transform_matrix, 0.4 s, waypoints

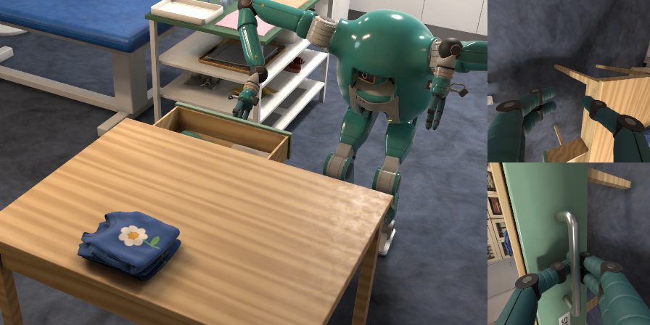R 478 -413 705, 85 0 -53, -53 0 -85, 0, tips 0 1 141, 12 5 145, -12 5 145. L 510 288 925, 42 0 -91, 91 0 42, 35, tips 0 27 145, 12 -26 147, -12 -26 146. Base. Camera 2433 576 1978, -75 -36 -55, -45 89 2
right matrix: 0.000 -0.531 0.848 0.478 -1.000 0.004 0.003 -0.413 -0.004 -0.847 -0.531 0.705; gripper: 0.000; thumb: 0.000 0.001 0.141; index: 0.012 0.005 0.145; middle: -0.012 0.005 0.145
left matrix: 0.004 0.908 0.419 0.510 1.000 -0.004 0.000 0.288 0.002 0.419 -0.908 0.925; gripper: 0.035; thumb: 0.000 0.027 0.145; index: 0.012 -0.026 0.147; middle: -0.012 -0.026 0.146
base: 0.000 0.000 0.000

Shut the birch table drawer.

right matrix: -0.001 -0.533 0.846 0.480 -1.000 0.003 0.001 -0.412 -0.003 -0.846 -0.533 0.706; thumb: 0.000 0.013 0.134; index: 0.012 -0.009 0.138; middle: -0.012 -0.009 0.139
left matrix: 0.004 0.908 0.419 0.510 1.000 -0.004 0.000 0.288 0.001 0.419 -0.908 0.925; index: 0.012 -0.025 0.147
base: 0.000 0.000 -0.001
